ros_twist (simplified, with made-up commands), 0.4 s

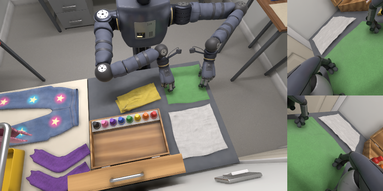R 415 96 15, 0 0 -100, 97 25 0, 57, tips 15 10 124, 24 82 125, 6 83 125, -10 41 66, -21 39 59. L 416 301 15, 1 0 -100, -99 17 -1, 57, tips 15 -11 124, 24 -83 125, 6 -83 125, -10 -40 66, -21 -39 60. Base. Camera 855 -103 863, -41 5 -91, 14 99 -1

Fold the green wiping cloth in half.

right_twist: {linear: {x: 0.000, y: 0.000, z: 0.000}, angular: {x: 0.00, y: 0.00, z: 0.00}}
right_gripper: {position: 0.045}
right_thumb: {thumb_x: 0.000, thumb_y: 0.018, thumb_z: 0.000}
right_index: {index_x: 0.000, index_y: -0.019, index_z: 0.000}
right_middle: {middle_x: 0.000, middle_y: -0.012, middle_z: -0.001}
right_ring: {ring_x: 0.000, ring_y: 0.000, ring_z: 0.000}
right_little: {little_x: 0.000, little_y: 0.000, little_z: 0.000}
left_twist: {linear: {x: 0.000, y: 0.000, z: 0.000}, angular: {x: 0.00, y: 0.00, z: 0.00}}
left_gripper: {position: 0.035}
left_thumb: {thumb_x: 0.000, thumb_y: -0.014, thumb_z: 0.000}
left_index: {index_x: 0.000, index_y: 0.017, index_z: 0.000}
left_middle: {middle_x: 0.000, middle_y: 0.012, middle_z: -0.001}
left_ring: {ring_x: 0.000, ring_y: 0.000, ring_z: 0.000}
left_little: {little_x: 0.000, little_y: 0.000, little_z: 0.000}
cmd_vel: {linear: {x: 0.000, y: 0.000}, angular: {z: 0.000}}
